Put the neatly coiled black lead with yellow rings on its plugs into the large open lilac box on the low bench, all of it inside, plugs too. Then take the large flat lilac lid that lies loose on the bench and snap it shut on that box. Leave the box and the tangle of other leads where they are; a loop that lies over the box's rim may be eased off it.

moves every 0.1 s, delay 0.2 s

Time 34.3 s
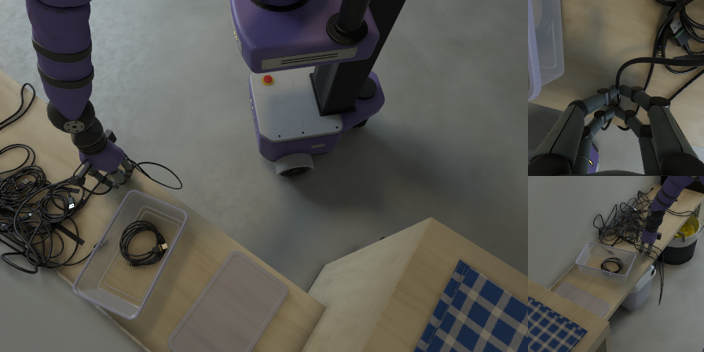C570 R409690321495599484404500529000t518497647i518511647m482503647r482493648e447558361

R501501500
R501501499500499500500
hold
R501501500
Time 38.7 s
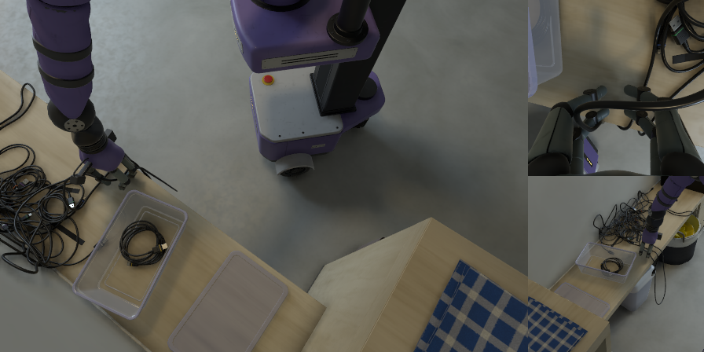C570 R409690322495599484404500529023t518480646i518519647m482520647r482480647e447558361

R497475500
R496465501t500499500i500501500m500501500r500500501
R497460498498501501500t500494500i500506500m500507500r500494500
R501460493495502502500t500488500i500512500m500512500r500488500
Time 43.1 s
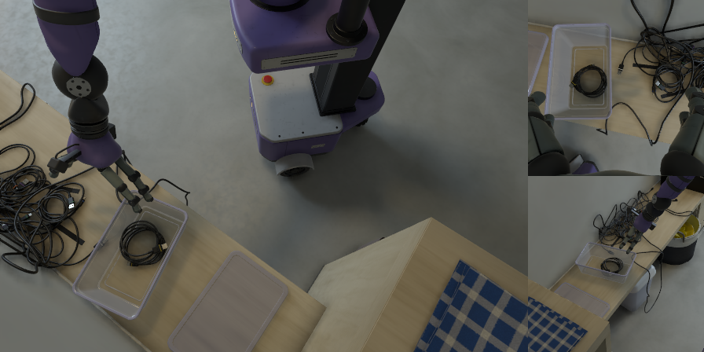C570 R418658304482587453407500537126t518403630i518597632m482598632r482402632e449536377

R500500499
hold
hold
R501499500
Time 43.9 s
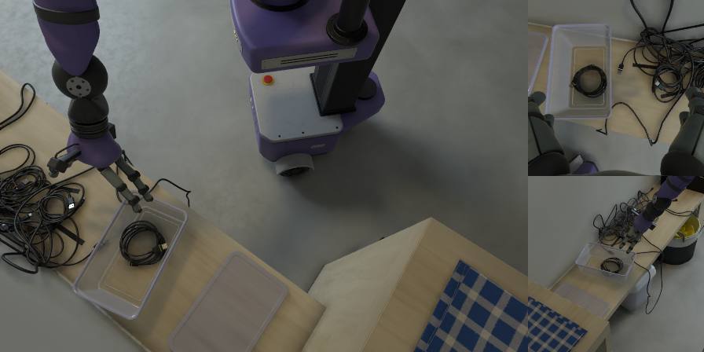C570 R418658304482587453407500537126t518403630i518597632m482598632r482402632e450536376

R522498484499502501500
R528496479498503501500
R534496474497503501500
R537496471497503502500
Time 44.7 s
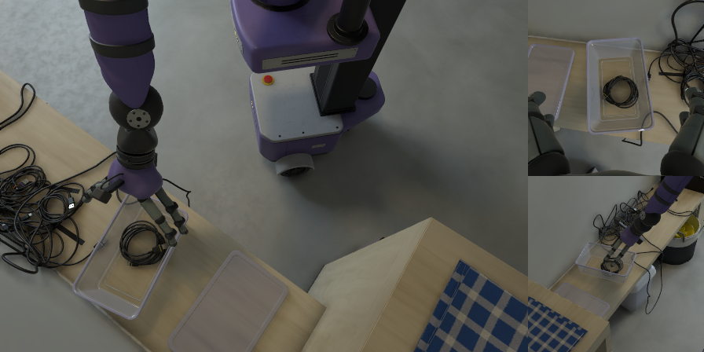C570 R442656285475583450410499544126t518403630i518597632m482598632r482402632e469535360

R539504471496503502500e533509476
R538506471496503502500e533512477
R538508471497503502500e534515478
R538509471497503502500e533517479
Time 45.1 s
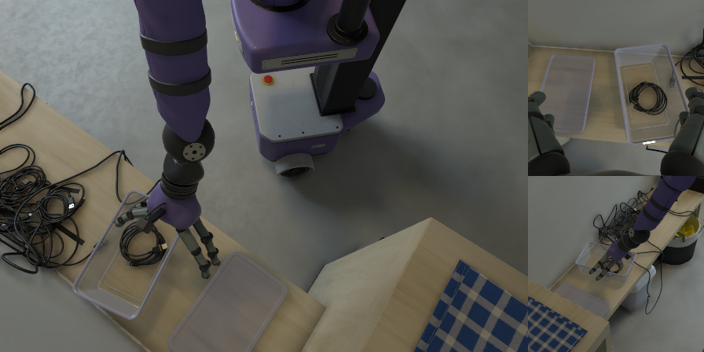C570 R457657274470580447412499548126t518403630i518597632m482598632r482402632e480537352

R538510471497503502500
R536511471497504501500
R534511473497503501500
R530510477497502502500
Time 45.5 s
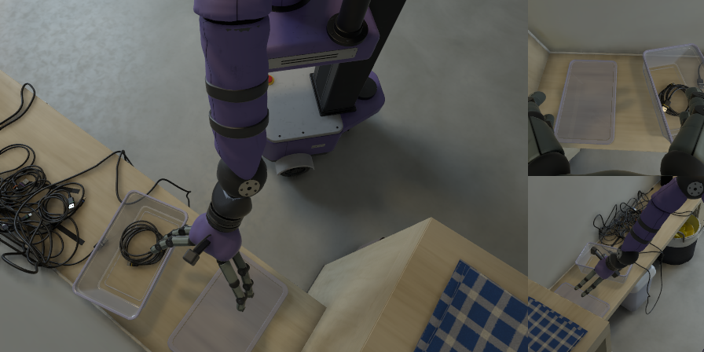C570 R476662259465576445415499553126t518403630i518597632m482598632r482402632e499547341

R523507483498502501500
R515504489
R507501495
R503501498
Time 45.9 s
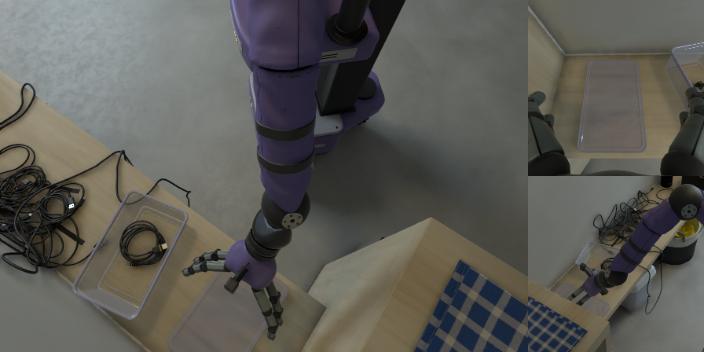C570 R487665251462574444417500556126t518403630i518597632m482598632r482402632e506553337

R501500499499500500500
hold
R500499500
hold
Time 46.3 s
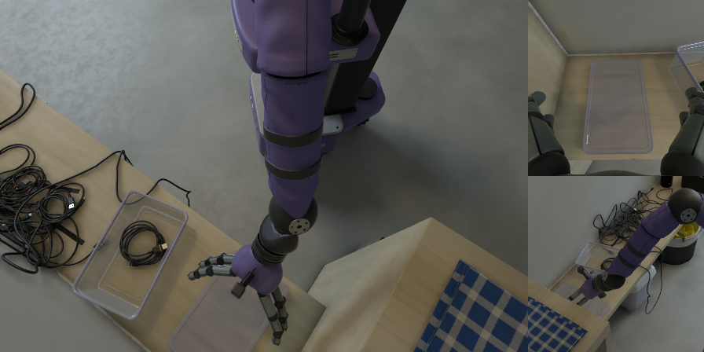C570 R489666249462573444417500556126t518403630i518597632m482598632r482402632e507555336

R499501499
R497507497
R495514493
R492524488
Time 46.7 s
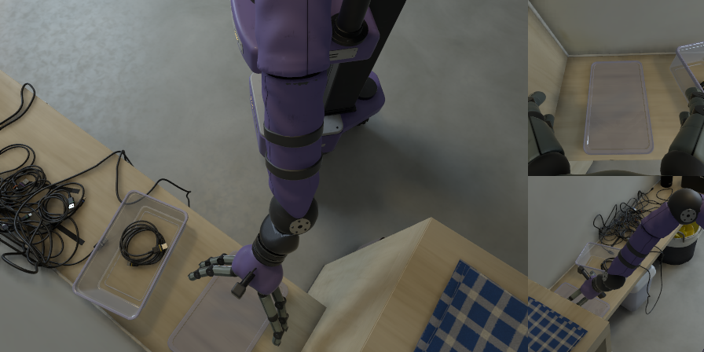C570 R489666249462573443417500556126t518403630i518597632m482598632r482402632e507556336

R488531484
R487533483
R490531485
R494526489
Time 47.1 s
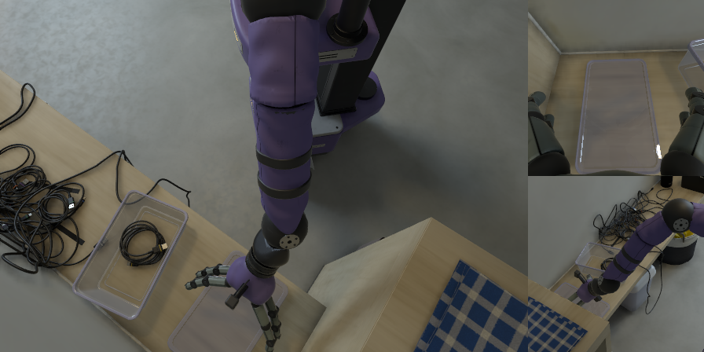C570 R484678243462573444418500557126t518403630i518597632m482598632r482402632e505571331

R496520494
R498516498
R498514500
R499508500
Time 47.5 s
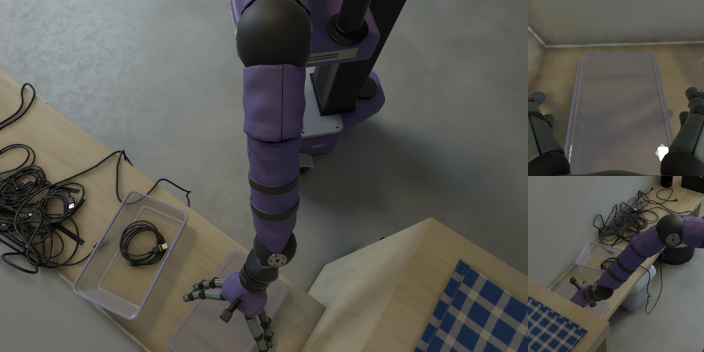C570 R483689239462573444417500556126t518403630i518597632m482598632r482402632e504582329

hold
hold
R501500500t500503502i500497502m500498501r500501500
Rt500508507i500491506m500492505r500508504
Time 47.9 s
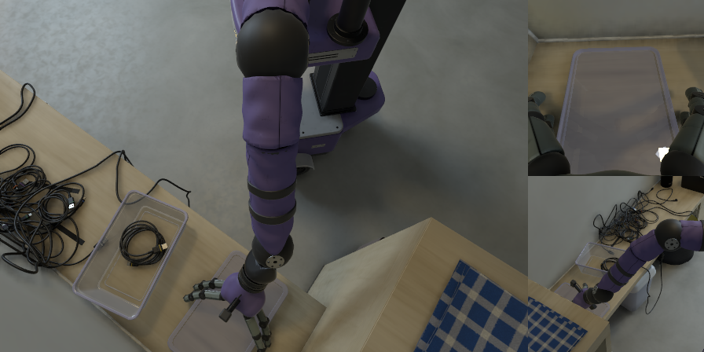C570 R482692239462573444417500556126t518403630i518597632m482598631r482402632e503584329

Rt500511509i500487508m500488507r500512507
Rt500511509i500489507m500488508r500512508
Rt500506504m500489507r500512508
Rt500504503i500496503m500490507r500507505
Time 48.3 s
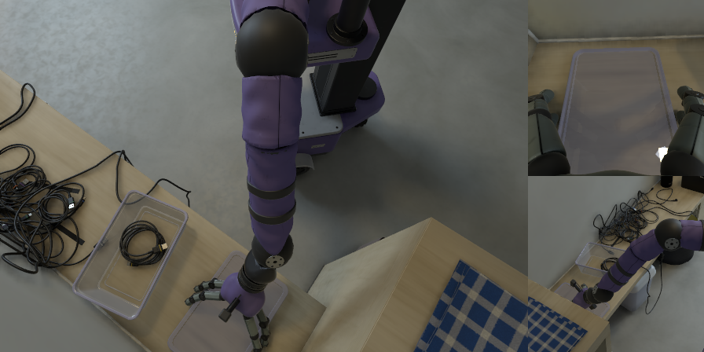C570 R482691239461573444418500557126t518413639i518586639m482592635r482409636e503583329

Rt500500499i500499500m500502498r500505502
Rt500503501i500494502m500497501r500510504
Rt500507503i500488505m500491505r500516508
Rt500510504i500485506m500486507r500520509
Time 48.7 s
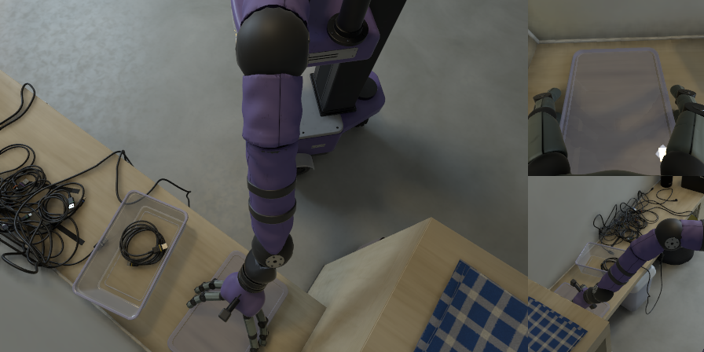C570 R482691239462573444418500557126t518416640i518583641m482592635r482410637e503583329

hold
Rt500508504i500489504m500483508r500522510
Rt500505503m500483508
hold
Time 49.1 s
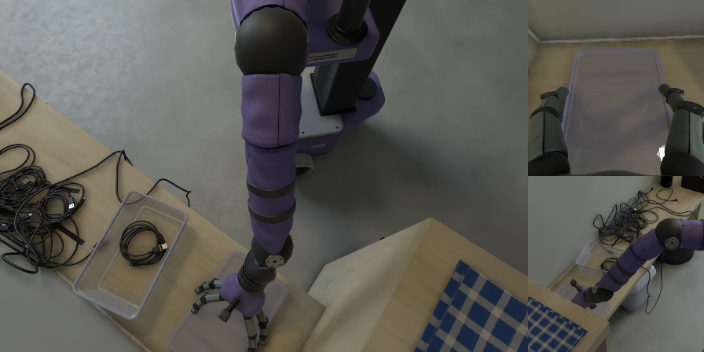C570 R482691239462573443417501556126t518426644i518568647m482591636r482413638e503583329

R501504500t500499500i500501500m500485507r500518508
Rt500489495i500518493m500488508r500506504
R500503501t500489496i500518494m500486510r500507505
R499503501t500492497i500514495m500483511r500508506
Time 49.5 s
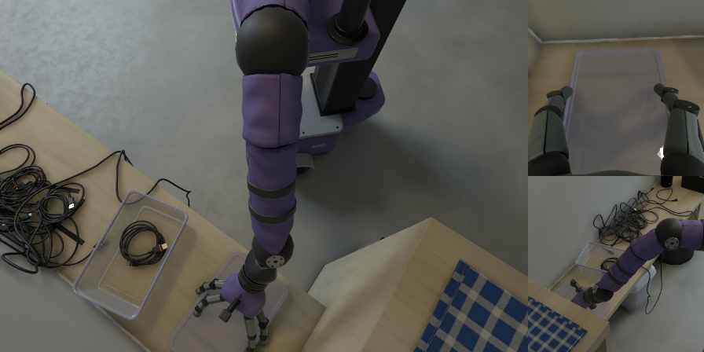C570 R482691238462573443417502556124t518427646i518567648m482592635r482413639e503583329

Rm500481511r500511507
R500502500m500480510r500514507
R500495500m500479511r500516508
R500486499m500477511r500518509
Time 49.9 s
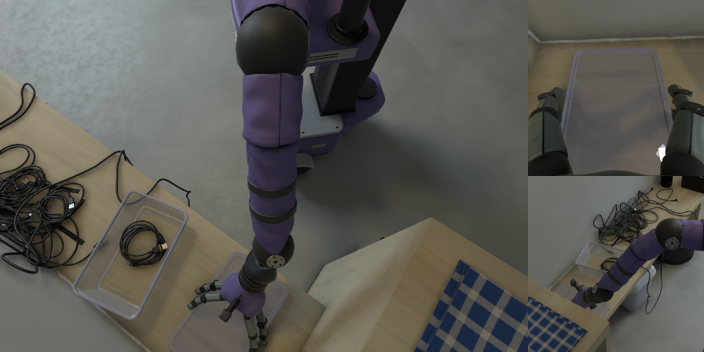C570 R482691239461573444418500557126t518419643i518581643m482589638r482410638e503583329

R500474499m500477510r500520509
R501466500m500476510r500522510
R501464500m500475510r500524510
R500464500m500474510r500526511
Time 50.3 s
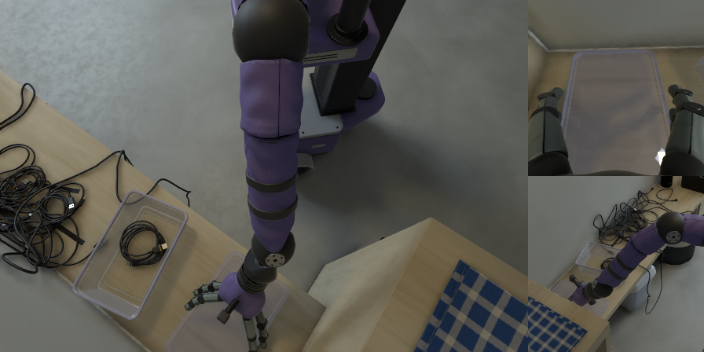C570 R482683239462573443417500556126t518419643i518581643m482587640r482410638e503577330

R497465502m500473510r500528511e499471508
R492467506500499501500m500472510r500529511
R482475513500497501500m500471510r500531512
R468485520501496500500m500469510r500532512
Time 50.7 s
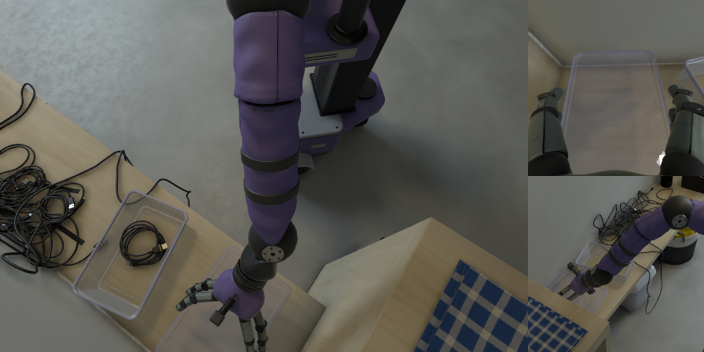C570 R480665240462573443417500556126t518419643i518581643m482587640r482411638e502561334

R462494525501496499500m500468510r500534512
R460498527500495500500m500467511r500536513
R458500528500495500500m500466511r500537513
R457500528500495500500m500464512r500539513
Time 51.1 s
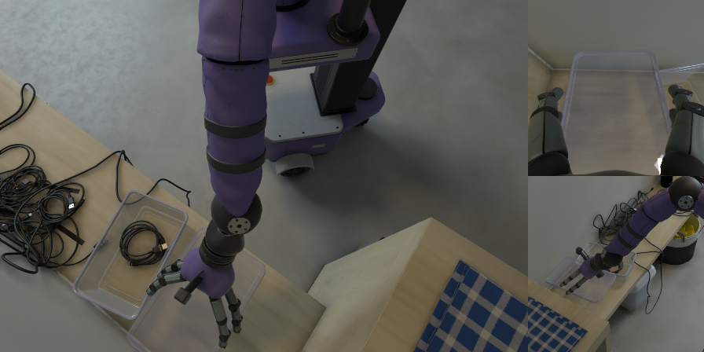C570 R464661250466573441413500550126t518419643i518581643m482587639r482411638e490551340

R458500528500495500500m500463512r500540513
R458499527500495500500m500462512r500542513
R458500527500495500500m500461512r500543513
R460500526500495500500m500460512r500544513
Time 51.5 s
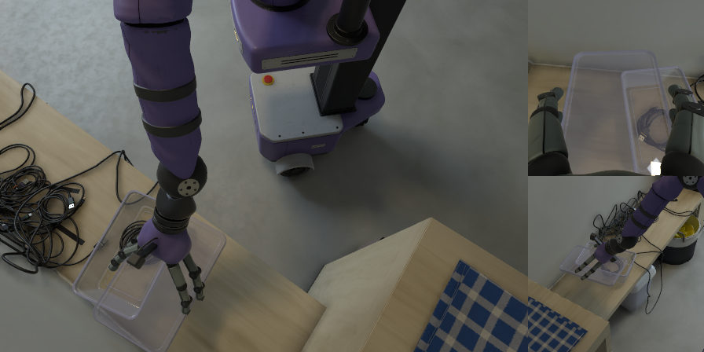C570 R445661262470573439410499543126t518419643i518581643m482587639r482411638e468549350

R469501521500496500500m500458512r500545513
R476503516500497500500m500457512r500546513
R485508509m500456512r500548513
R493511504r500549514
